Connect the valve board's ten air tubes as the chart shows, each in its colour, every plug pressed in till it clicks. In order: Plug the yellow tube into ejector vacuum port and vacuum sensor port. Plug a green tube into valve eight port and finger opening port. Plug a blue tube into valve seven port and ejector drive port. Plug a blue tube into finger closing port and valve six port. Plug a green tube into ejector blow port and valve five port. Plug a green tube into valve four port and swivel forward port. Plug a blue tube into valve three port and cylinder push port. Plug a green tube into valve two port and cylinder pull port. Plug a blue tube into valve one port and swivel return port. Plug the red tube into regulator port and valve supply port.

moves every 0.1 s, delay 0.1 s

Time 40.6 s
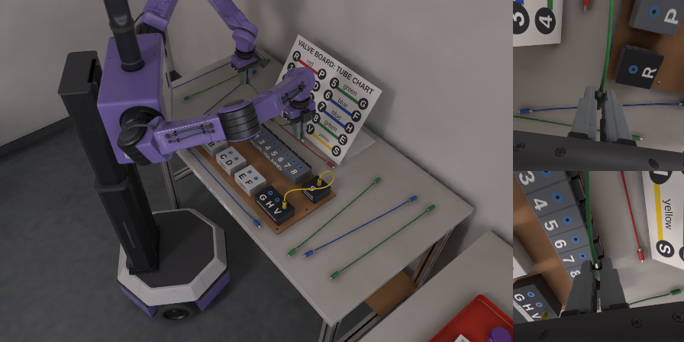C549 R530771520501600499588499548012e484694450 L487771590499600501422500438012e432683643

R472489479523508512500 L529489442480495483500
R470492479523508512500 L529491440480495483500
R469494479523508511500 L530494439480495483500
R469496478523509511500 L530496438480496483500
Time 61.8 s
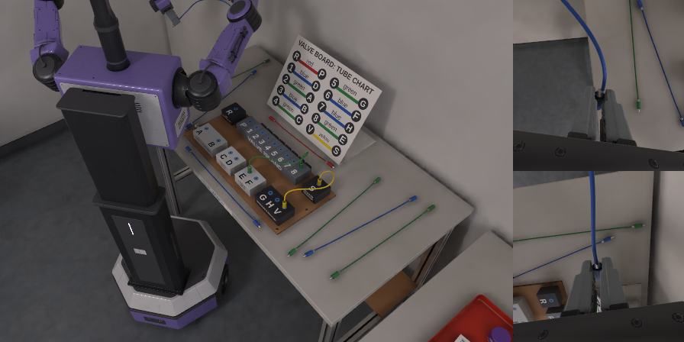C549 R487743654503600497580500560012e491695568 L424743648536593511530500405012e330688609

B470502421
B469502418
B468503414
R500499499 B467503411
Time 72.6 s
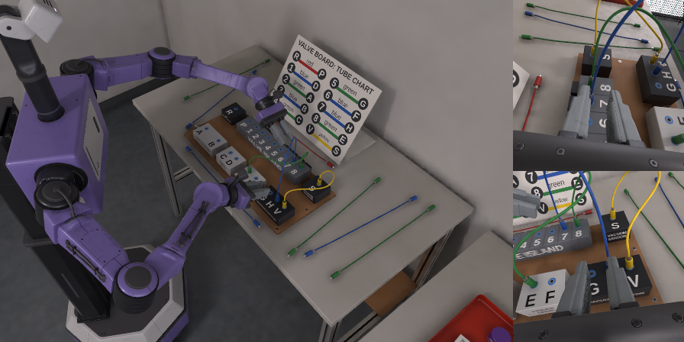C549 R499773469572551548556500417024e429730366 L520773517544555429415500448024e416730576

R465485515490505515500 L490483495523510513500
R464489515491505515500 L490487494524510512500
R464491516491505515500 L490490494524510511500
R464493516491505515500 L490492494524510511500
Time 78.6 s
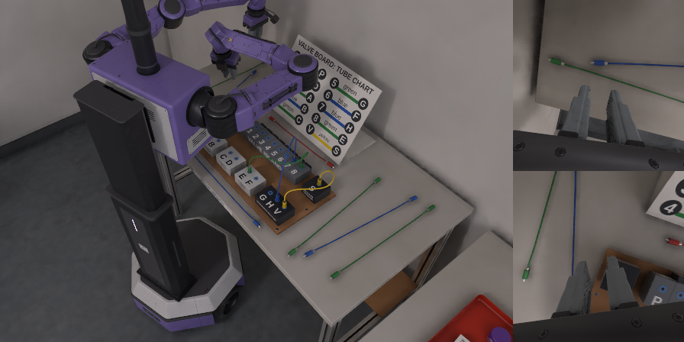C549 R470766595511597524591500458024e530713531 L495766651494600507424500435024e423707610

R473502484488504505500 L499501500505526504500
R473502484489504506500 L499501500505526503500
R473502484489504506500 L498502501505526503500
R473502484489504506500 L498503501505526502500
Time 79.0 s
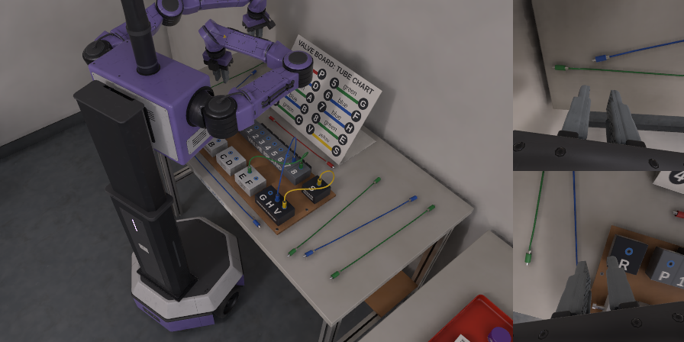C549 R462767591506599512589500455024e527714535 L494767651494599514410500457024e421704611

R473503484489504506500 L498503501506526502500
R473503484488504506500 L498503501506526502500
R473504484488504506500 L498503500506526501500
R473504484489504506500 L498504500506525501500
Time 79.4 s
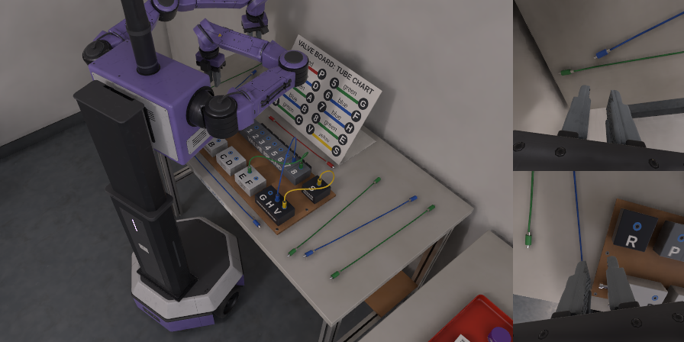C549 R454768586500600500587500451024e524716539 L494768652496598521402500483024e417701614

R473505484489504506500 L498504501506525500500
R473506484489505507500 L498506501506526500500
R473506484489505507500 L499506501506526500500
R473508484489504507500 L499507501506526500500
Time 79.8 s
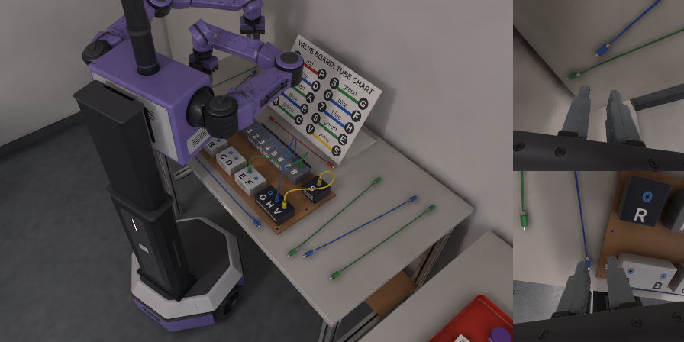C549 R446769581493599489585500447024e520720542 L493770652503596527400500509024e412699617

R473509484489504507500 L499509501505526499500
R473512484490504507500 L498511501505526499500
R473515484490504507500 L498516502505526498500
R474525484490504507500 L498526501505525498500
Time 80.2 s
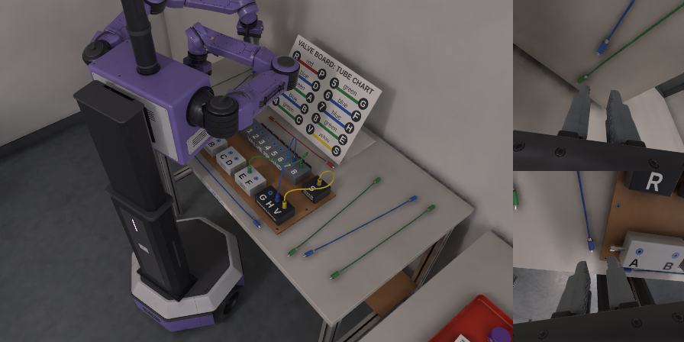C549 R438772577486597479582500443024e517726544 L493772653511595531406500535024e407699620

R476536485490504507500 L498536502505524498500
R479546487491504506500 L498546501504521498500
R483550490493503505500 L499550501504517498500
R489547493496502504500 L499547500502512498500
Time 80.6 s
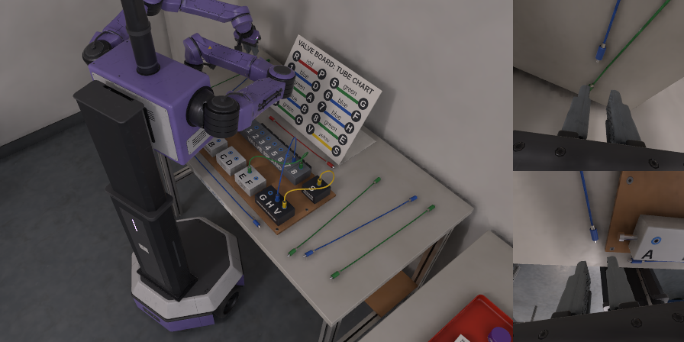C549 R432784573479593471580499440024e514737545 L492784653520593531417500555024e403704624

R493539495498501503500 L499539500502508499500
R496526497 L499526500501504499500
hold
hold
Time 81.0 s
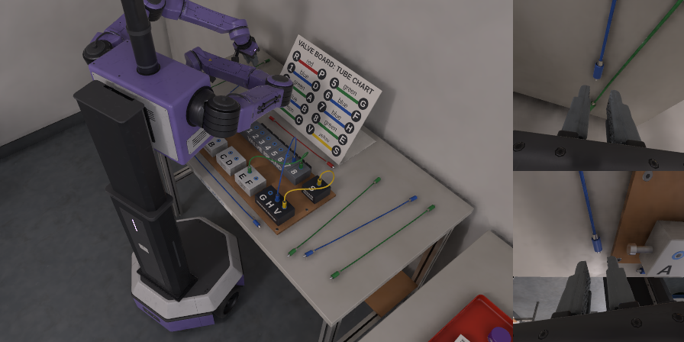C549 R430794572476592469580500440024e513742543 L492794653523592531420500561024e403709625

hold
hold
hold
R501508500 L501508498
R501517500e498510497 L501516497499501500500
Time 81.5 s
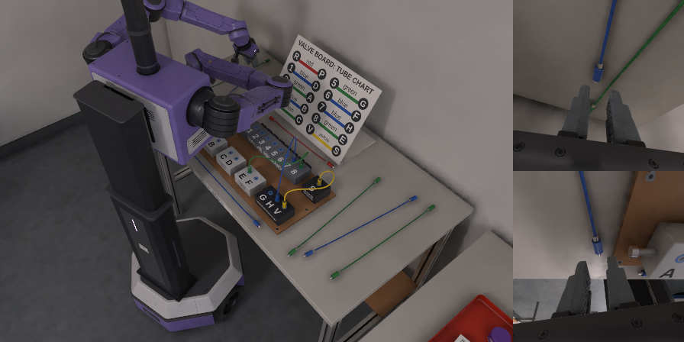C549 R430794572476592469580500440024e513743543 L492794653524592531420500561024e403709625

R501526500499500499500e496515496 L501525496
R501529500e496515496 L500528496
R501527500 L500527497500501500500
R501522500500499500500 L500522497
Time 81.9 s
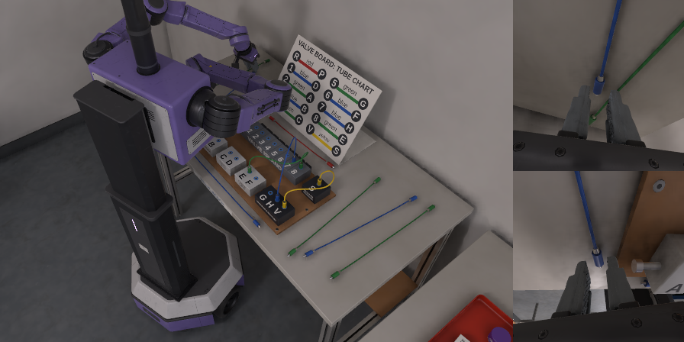C549 R430802572477592468580499440024e512747542 L492802652524592530421500561024e405713624

R500514499 L500514499
R500508499 L500508499
hold
hold
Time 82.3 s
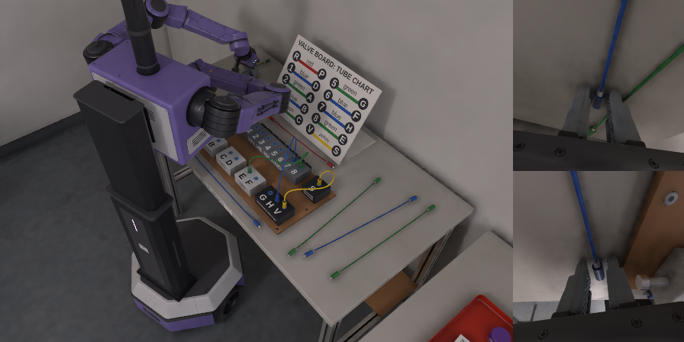C549 R430805572477592468580500440024e512748542 L492806652524592531421500562024e406716624

hold
R500501500500500500477 L500500500500500500477
hold
hold
hold
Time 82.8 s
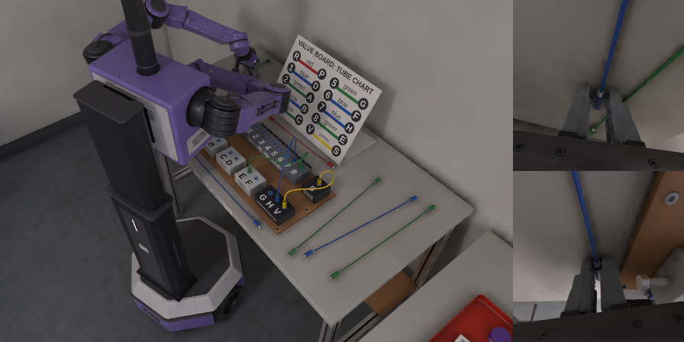C549 R430805572477592468580500440012e512748542 L492806652524592531421500562023e406716624

hold
hold
R500500500 L500499500
R500491500 L500490500
R500480500 L500479500
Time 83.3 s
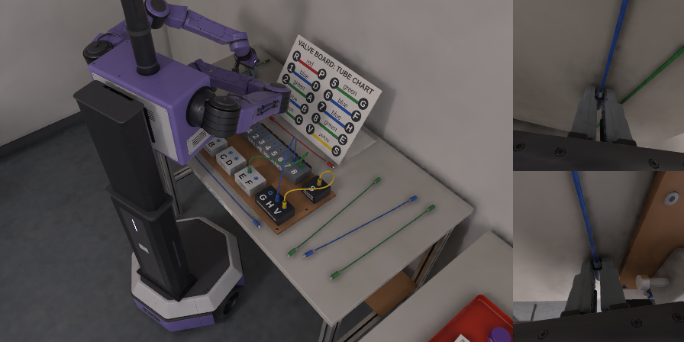C549 R430805572477592468580500440012e512748542 L492805652524592531421500562012e405715624

R501464500 L500463500499499501500
R502451501501499499500 L500451499498497502500
R504440502502497498500 L500439498496494503500
R507434504503495498500 L500434497494491504500
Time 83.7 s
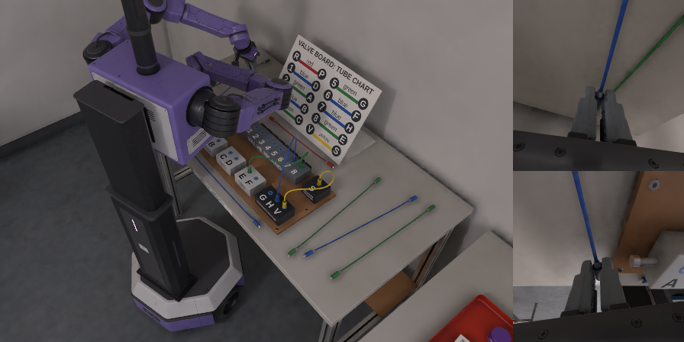C549 R431793572477592469581500441012e513742543 L492793652522593530420500560012e404708624

R511436505504493497500 L500436496491487506500
R515444507504491497500 L500443495489483507500
R519457509505490496500 L501456492487481507500
R522469512505490496500 L502468491486480507500
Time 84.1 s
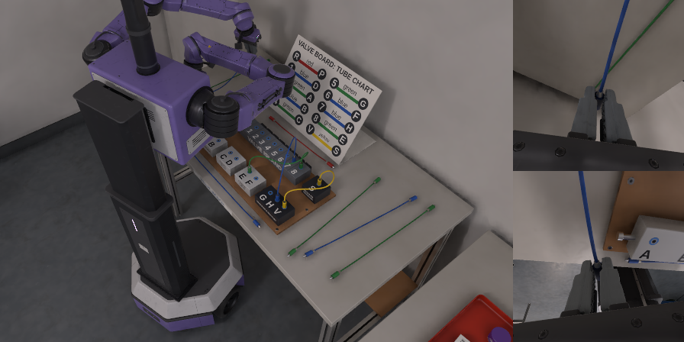C549 R434776574483594472585500447012e515730546 L492776651513596524412500548012e406701621

R524479513506490496500 L502478490485480506500
R525484514506490497500 L502484490484480506500
R526488514507489497500 L502488490484479505500
R526491514507489497500 L502491490484479504500
